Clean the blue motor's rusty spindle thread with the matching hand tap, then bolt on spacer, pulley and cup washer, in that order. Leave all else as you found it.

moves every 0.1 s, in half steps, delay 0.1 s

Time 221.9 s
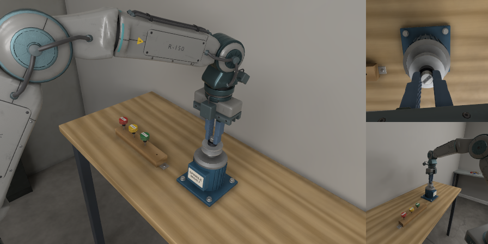C533 R525605385500600500566500425016e447533348

R502500501500454500500
R500500500498406499500
R498500499498384499500
R498500499498380499500
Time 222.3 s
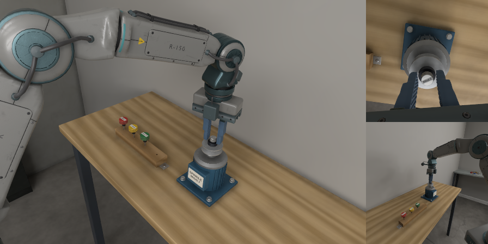C533 R525605385500600500591500458026e447533347

R501500498498380499500e514498478
R500500500497380500500
R500500500497380500500
R499500502498378499500
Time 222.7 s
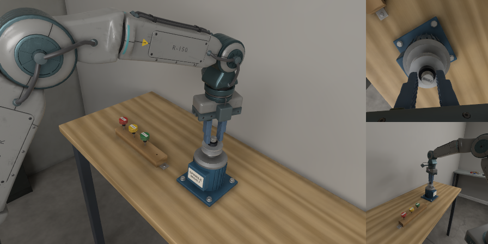C533 R525605385500600500590500544026e449532343

R500500500498378499500
R501498498498380499500
R500500500498380499500
R500500500498380499500e514500478
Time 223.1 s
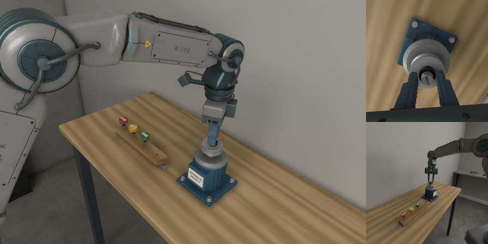C533 R525605385500600500522500598026e451532340

R500500500498380499500
R501500498497380500500
R499500502498380499500
R499500502498380499500
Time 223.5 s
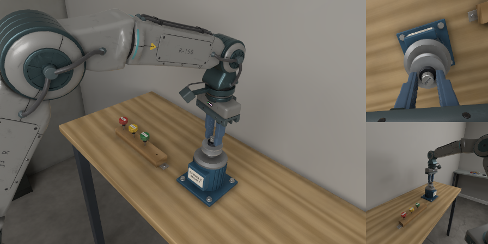C533 R525605385500600500438500578026e454532336

R498500499497380498500
R500500500497380498500
R500500500498380499500e516502479
R501500498498380499500
